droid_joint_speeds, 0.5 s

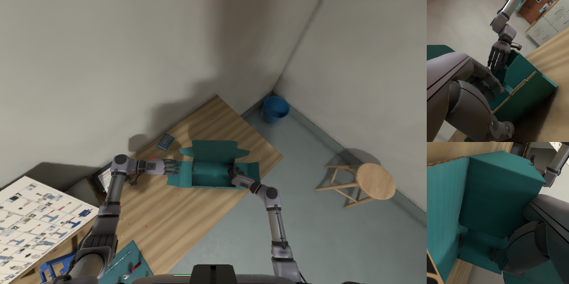R joints -23 3 106 79 -50 -159, 382 -109 55, 91 21 -37, -20 98 8, 0, tips 14 41 123, 21 54 125, 5 52 126, -11 47 121, -28 49 109. L joints -1 25 86 96 -89 -105, 360 213 56, 12 -57 -82, 13 82 -55, 39, tips 15 -20 125, 23 -74 125, 5 -74 125, -13 -75 122, -34 -75 110. Torso joints 684. Base. Head 0 69. Camera 216 0 851, 36 0 -93, 0 -100 0

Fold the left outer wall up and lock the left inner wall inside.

[0.00, 0.00, 0.00, 0.00, 0.00, 0.00, 1.00, 0.000, 0.000, 0.000, 0.000, 0.000, 0.000, 0.000, 0.000, 0.000, 0.000, 0.000, 0.000, 0.000, 0.000, 0.000, 0.02, -0.15, -0.08, -0.09, -0.03, -0.07, 0.31, 0.002, 0.026, 0.000, 0.003, -0.024, 0.000, 0.000, -0.023, 0.000, -0.003, -0.022, 0.000, -0.003, -0.017, 0.000, 0.000, 0.000, 0.000, 0.000, 0.00, 0.00]
